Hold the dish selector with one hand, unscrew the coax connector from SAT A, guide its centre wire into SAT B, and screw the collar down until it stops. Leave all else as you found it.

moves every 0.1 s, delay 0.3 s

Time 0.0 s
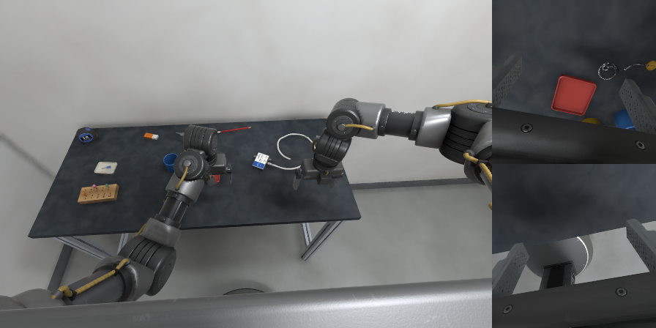C556 R559672348500600500600500506110e609580324 L474672351500600500400500494110e449634279

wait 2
L500501498500502502500
L500502498500505504500
L498499507504512506500
L496493521509521507500
L496487533514530509500
L498482539516537511500
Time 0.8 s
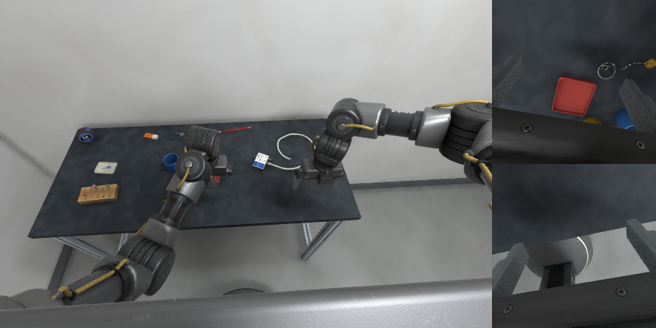C556 R559673348500600500600500506110e609580324 L474672350496600500400496498110e449634279

L500478543518544514500
L504475543519550518500
L508474542519555522500
L512474538518560526500e468485519
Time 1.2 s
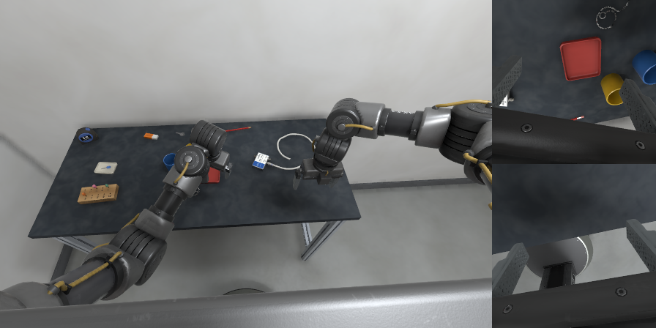C556 R559673348500600500600500506110e609580324 L473666366487596527414476545110e442631286

L516476532516564530500e466483519
L519482523515566534500e465481518
L520484516515566536500e463478519
L520485509515563535500e465477516
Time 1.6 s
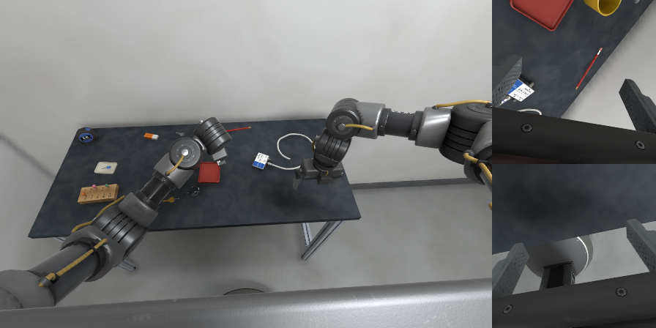C556 R559673348500600500600500506110e609580324 L477656381491581558483441579110e429625294

L517483505515559533500e467476515
L513482501515556533500e469475514
L508483498515553534500e470474513
L505486493516551534500e470473511
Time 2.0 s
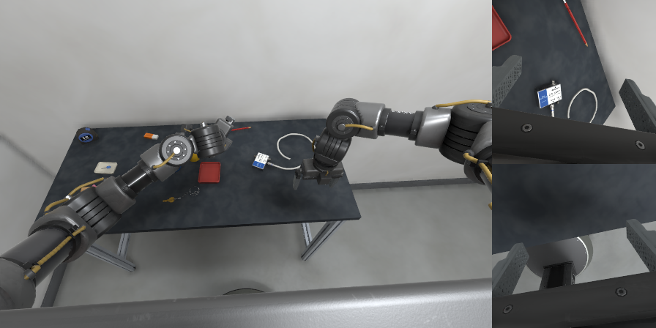C556 R559673348500600500600500506110e609580324 L485649386513568572571443541110e416616301

L502490489516549532500e471472509
L498494485515547531500e471472507
L494497482514545530500e473472506
L491500479513543527500e474474504
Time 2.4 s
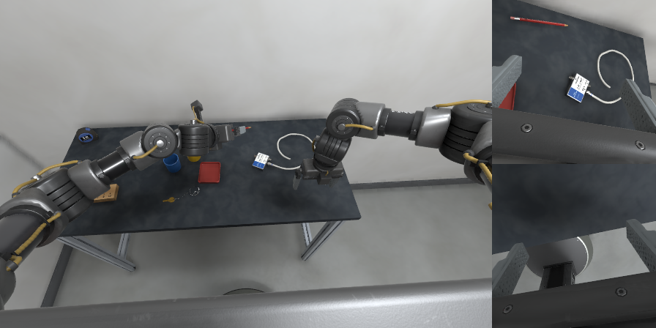C556 R559673348500600500600500506110e609580324 L487644384533564570594483471110e404606306

L489501479512540524500
L487502479511537522500
L486503479510533519500
L485503480508529516500
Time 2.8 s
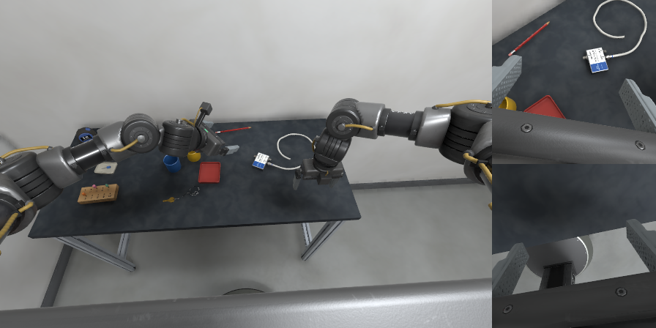C556 R559673348500600500600500506110e609580324 L484644377545566559565520427110e396597307

L486503482506525513500
L487502484505521511500
L489502487504517508500
L492502490503513506500
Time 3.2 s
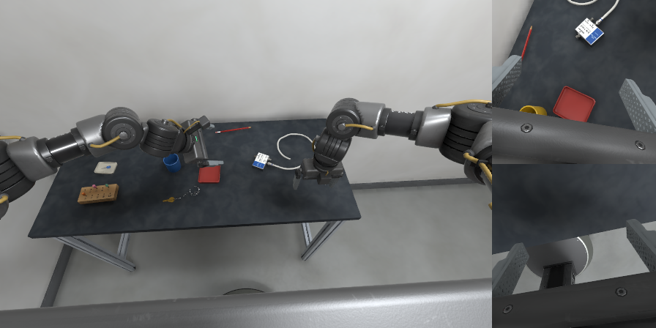C556 R559672348500600500600500506110e609580324 L478645368551573546516544412110e387587307

L495501494502508504500
L498500497
L500500499500501500500
hold
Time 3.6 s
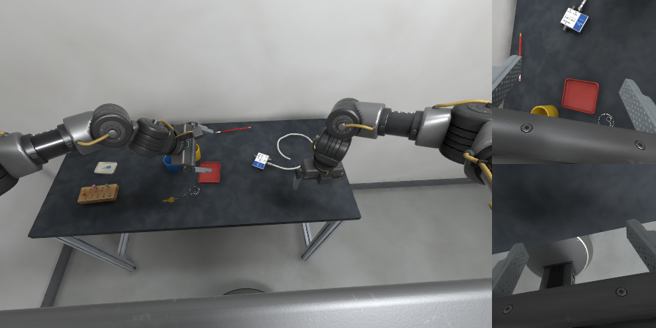C556 R559672348500600500600500506110e609580324 L474646364553575539495549413110e384584306

L500500500
hold
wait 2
R500499500
Re501501500 Le500499502
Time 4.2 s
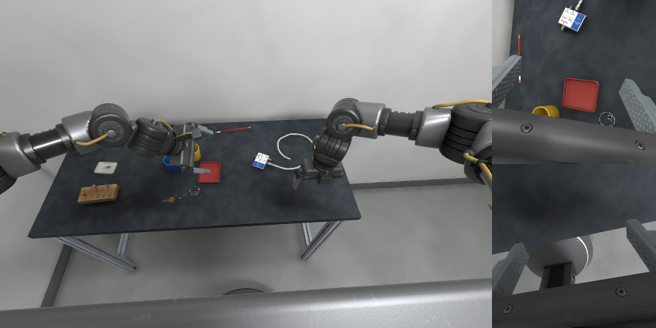C556 R559672348500600500600500506110e609580324 L474646364553575539494549413110e384584306

Re502503501 L500499500e499500503
Le499502503
Re502504501 Le499504502
Re502504501 Le499504502
Re502505501 Le499505502
R500499499e502506502 Le499505503
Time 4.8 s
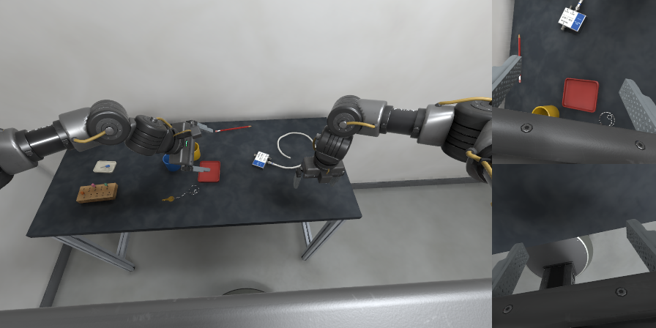C556 R559670348500600500600500506110e609578325 L474643364553575539494549413110e383582307

Re503507502 Le499506503
Re503508502 Le499507503
Re502508502 L500499500e499507503
Re502508502 Le499507504
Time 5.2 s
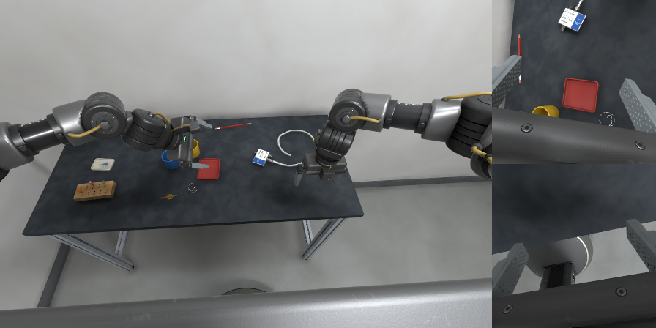C556 R559664348500600500600500506110e610576325 L474637364553575539494549413110e383579308

Re502508502 Le499508504
Re502509502 Le499508504
Re502509502 Le500508504
Re502508502 Le500508504
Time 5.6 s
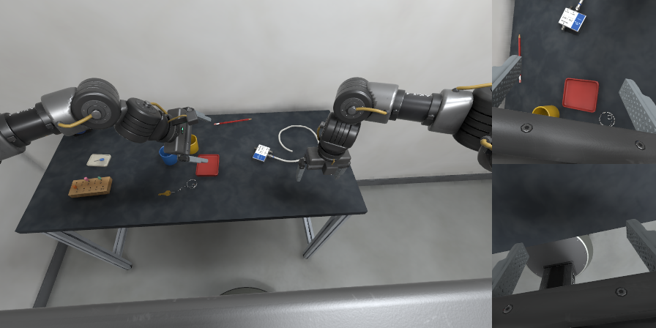C556 R559657348500600500600500506110e611571326 L474631364553575539494549413110e382575309

Re501506502 Le500508504
Re501504502 Le500508503
Re501501502 Le501507503
Re501500502 Le501507503
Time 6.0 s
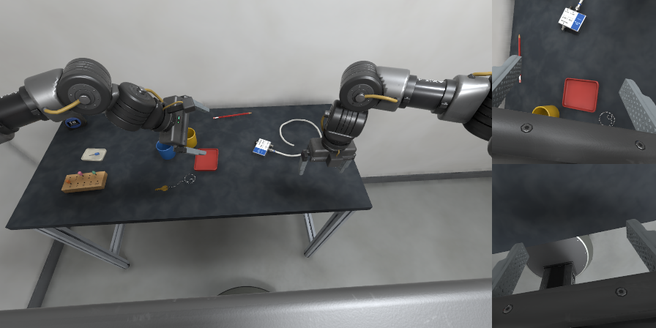C556 R559647348500600500600500506110e612564327 L474620364553575539494549413110e382568311

Re501500501 Le501508503
Re501501501 Le501508503
Re500501500 Le501508503
Re500502500 Le502507503
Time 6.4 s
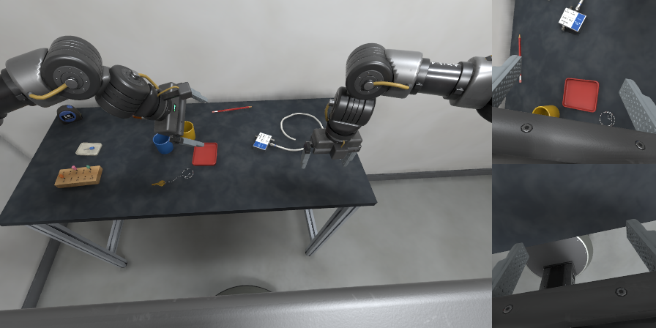C556 R559638348500600500600500506110e613556327 L474611364553575539494549413110e382562312

Re500502499 Le502508502
R500500500e500502499 Le502508502
Re499501498 Le501507502
Re500502498 Le502506501
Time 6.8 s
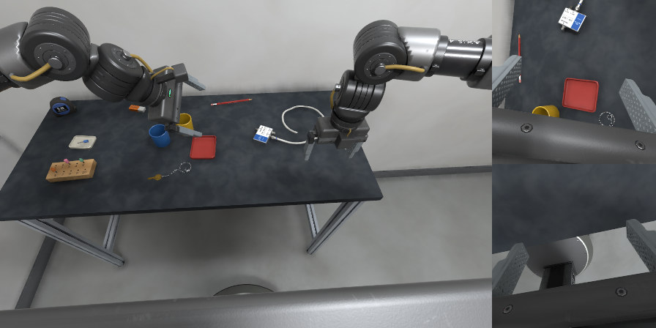C556 R559628348500600500600500506110e613547327 L474601364553575539494549413110e382556313

Re500503497 Le502507501
Re500504497 L500500500e502507501
Re499504497 Le502508501
Re499503497 Le502507501
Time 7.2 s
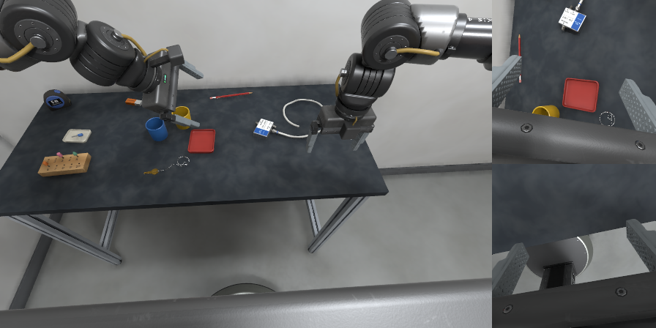C556 R559619348500600500600500506110e613539326 L474593364553575539494549413110e382550313

Re499502497 Le502506501
Re499502497 Le502505500
R500501500e499502497 Le502504500
Re499502497 Le502504500
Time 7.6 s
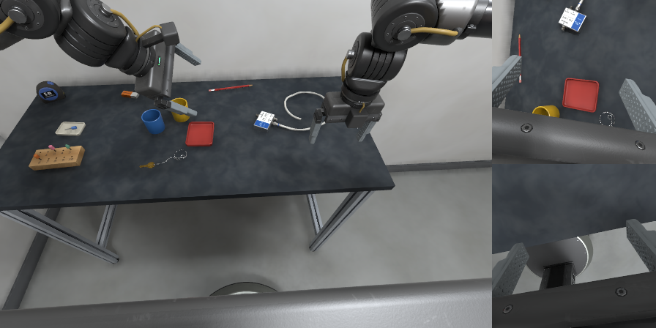C556 R559611348500600500600500506110e613532325 L474584364553575539494549413110e383544313

L500500500
Re500502499 Le501503500
Re500502499 Le501503500
R500501499
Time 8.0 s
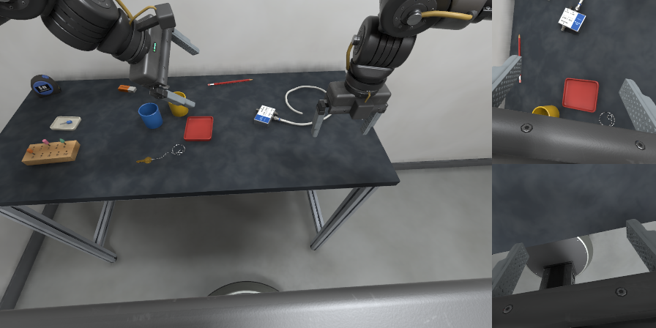C556 R559605348500600500600500506110e613527324 L474578364553575539494549413110e384540313

hold
L500500500
hold
hold
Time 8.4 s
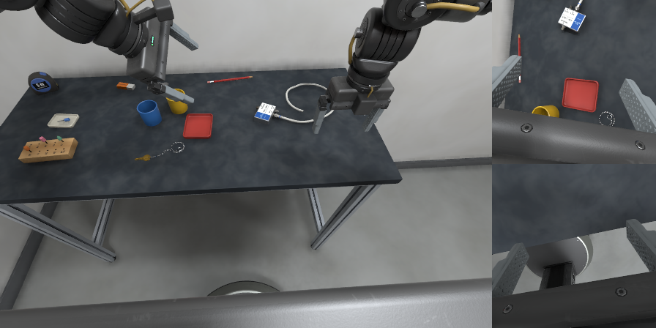C556 R559603348500600500600500506110e613526324 L474577364553575539494549413110e384539313

hold
R499501502500496500500e497494499
R497501504500491500500e494488499
R494502506500483500500e489482499
R491502509500476500500e484480501
R489504512500468500500e480480502
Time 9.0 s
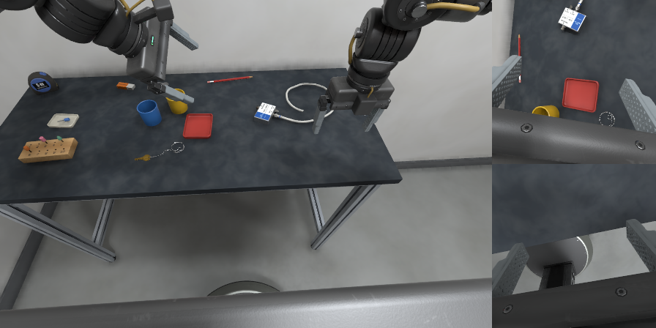C556 R558603349500600500600500509110e611523323 L474577364553575539494549413110e384539313

R487504515500462500500
R486505516500458500500
R485505517500455500500
R485505518500455500500e478498508
